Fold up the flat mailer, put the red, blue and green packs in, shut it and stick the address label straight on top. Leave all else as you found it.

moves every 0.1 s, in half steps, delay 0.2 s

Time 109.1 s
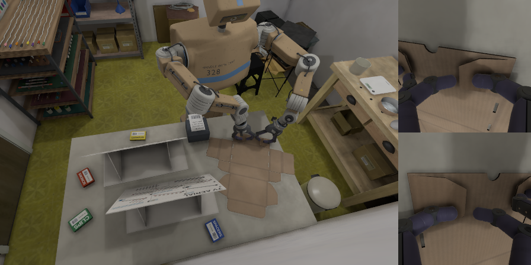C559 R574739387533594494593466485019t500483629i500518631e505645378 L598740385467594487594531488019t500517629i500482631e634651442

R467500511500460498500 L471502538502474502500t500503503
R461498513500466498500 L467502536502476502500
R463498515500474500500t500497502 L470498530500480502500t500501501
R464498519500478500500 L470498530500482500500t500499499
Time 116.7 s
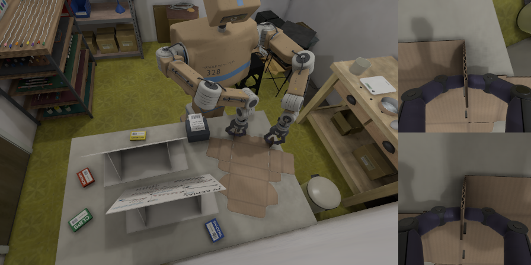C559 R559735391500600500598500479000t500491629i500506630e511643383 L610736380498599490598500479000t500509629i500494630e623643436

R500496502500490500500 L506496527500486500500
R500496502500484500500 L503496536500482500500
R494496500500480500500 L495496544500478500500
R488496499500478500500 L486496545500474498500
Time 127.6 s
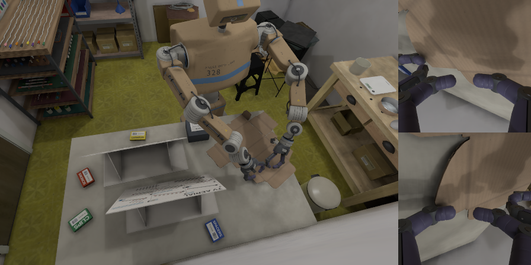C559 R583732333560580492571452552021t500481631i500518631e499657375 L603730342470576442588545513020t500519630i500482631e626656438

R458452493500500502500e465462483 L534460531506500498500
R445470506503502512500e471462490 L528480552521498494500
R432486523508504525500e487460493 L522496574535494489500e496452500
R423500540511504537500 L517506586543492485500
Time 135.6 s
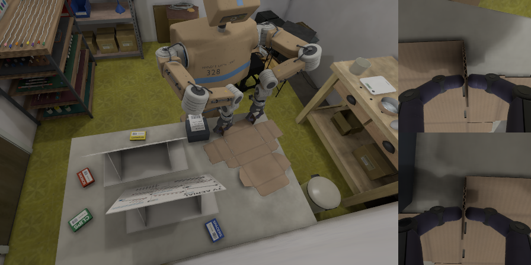C559 R541735397500600500591500542006t500487629i500510631e499642375 L589735418505599491591500542006t500513629i500490630e628637440

Ri500502500
hold
hold
hold
R500496502e502494502 L500494502
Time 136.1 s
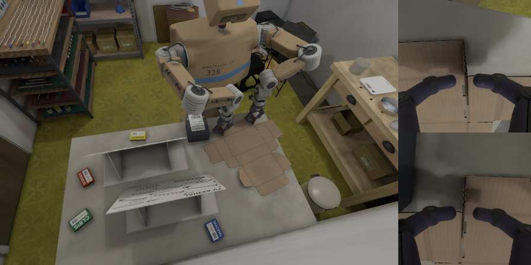C559 R541735397500600500591500542020t500481630i500518631e499642375 L589735418505599491591500542020t500519630i500482630e628637440

R500484502e502482502 L500482502e500484504
R500470502e500468504 L500468500e500472506
R506454494498500498500e496452506 L505454490498500500500
R514448481496500496500e492454505 L514446477496500500500
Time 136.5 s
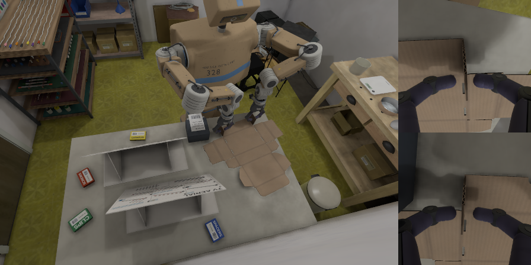C559 R542733397500600500591500542020t500481630i500518631e499640375 L589733418505599491591500542020t500519630i500482630e628635440

R531464460495500490500e490476501 L530460454492502497500
R549484442491498485500e496494500 L543482431488502497500
R558500428489498483500e500508498 L551494418486500497500
R562506425487498481500e504514498 L553498416486500497500
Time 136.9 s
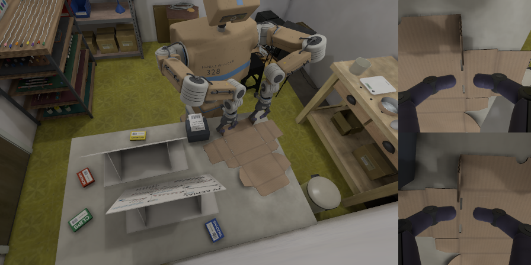C559 R547725390506600497591496542020t500482630i500518631e498632376 L594724410505599486591501541020t500519630i500482630e630628443

R562508425488498479500e504524496 L553502414486502497500
R560508426488498479500e506530496 L553502416484502497500
R562510423486498479500e512536499 L553500412484502497500
R564510423486498479500e514536501 L553500412484502497500
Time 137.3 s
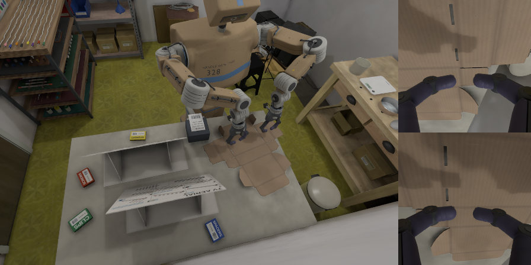C559 R561726373519597489589487544020t500482630i500518631e498634376 L606724391507597477591503540020t500519630i500482630e631630444

R562512427488498479500e520534506 L553502414484500497500
R558516428487498481500 L553502414484500497500
R551522440491498485500 L551504418484502497500
R542532451493500489500 L546508423484502497500
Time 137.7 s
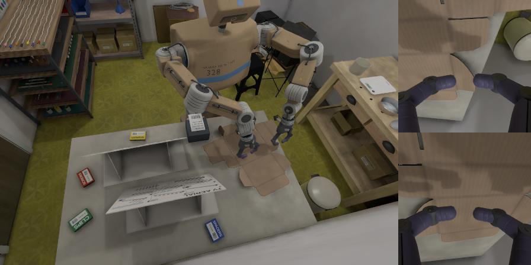C559 R575729356533592481586479547020t500482630i500518631e502641377 L618725371508594468592505539020t500519630i500482630e630635441

R533540464 L534516445488500497500
R522542478 L519524465492500497500
R511536491 L507524487
R504528498 L500520498
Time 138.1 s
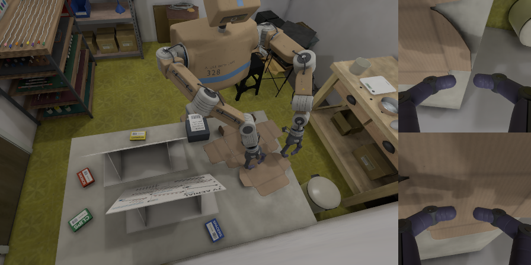C559 R584737345538590478584476549020t500482630i500518631e509651381 L627728356509591460592507538020t500519630i500482630e624643437

R498518502 L496510504498500500500
R496514506
R498514506t500498502
hold
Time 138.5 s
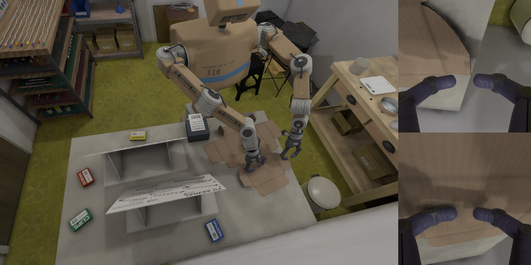C559 R586741344538589476584477549018t500483628i500518631e513657385 L628732355510590458592508538020t500519630i500482630e623647436

Rt500497503
Rt500497504
L500498502500500502500
Rt500496504 L502502502495504508500
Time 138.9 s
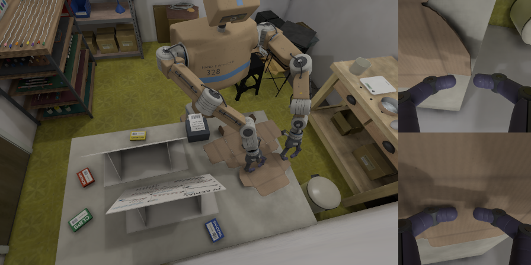C559 R586741344537590476585478549018t500483628i500518631e514657385 L628732355510590458592508538020t500519630i500482630e623647436

Rt500495505 L504508502493508517500
L504518502488512525500
L504522502486516529500
Rt500494505 L500524502488514525500
